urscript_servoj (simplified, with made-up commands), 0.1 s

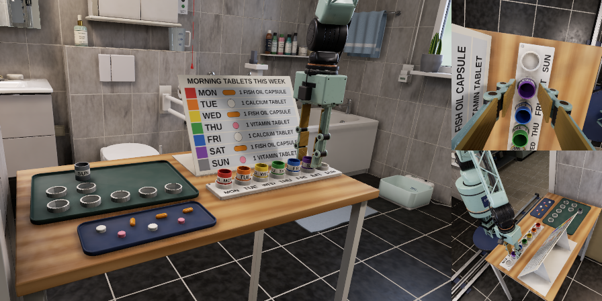R joints 27 47 104 0 29 -116, 720 -347 58, 0 0 -100, -100 1 0, 50. Torso joints 151. Camera 52 356 356, 81 -50 -30, -51 -86 6
servoj([0.4660, 0.8229, 1.8188, -0.0012, 0.4980, -2.0298])
rq_move(182)
set_torso([0.151])

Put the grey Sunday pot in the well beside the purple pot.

servoj([0.4621, 0.7980, 1.8204, -0.0015, 0.5216, -2.0255])
